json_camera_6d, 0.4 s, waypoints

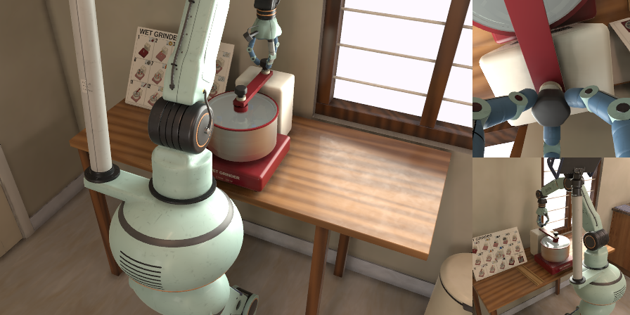R 95 -312 1543, 3 79 61, -33 -57 75, 31, tips 0 -24 146, 21 11 146, -19 12 146. Base. Camera 979, -2 -79 -61
{"arm": {"position": [0.095, -0.312, 1.543], "rotation": [-0.945, 0.219, -0.244, -0.326, -0.572, 0.753], "gripper": 0.031, "thumb": [0.000, -0.024, 0.146], "index": [0.021, 0.011, 0.146], "middle": [-0.019, 0.012, 0.146]}, "base": [0.000, 0.000, 0.000]}

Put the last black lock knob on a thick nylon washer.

{"arm": {"position": [0.094, -0.310, 1.544], "rotation": [-0.844, -0.311, 0.437, 0.536, -0.527, 0.660], "gripper": 0.016, "thumb": [0.000, -0.012, 0.141], "index": [0.003, 0.002, 0.138], "middle": [-0.003, 0.003, 0.138]}, "base": [0.000, 0.000, 0.000]}
